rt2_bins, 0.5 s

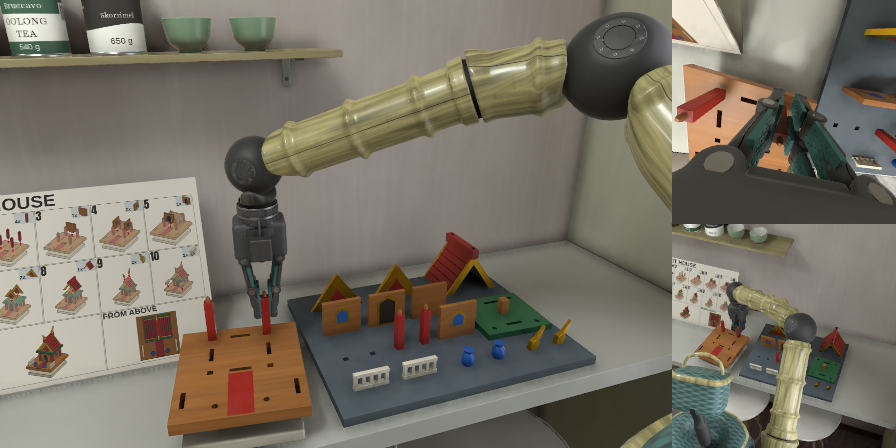R 716 226 120, 0 0 -100, -7 -100 0, 12. Camera -17 289 535, 90 -23 -36, -25 -97 -2

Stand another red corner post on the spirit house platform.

0 128 128 131 128 129 128 193
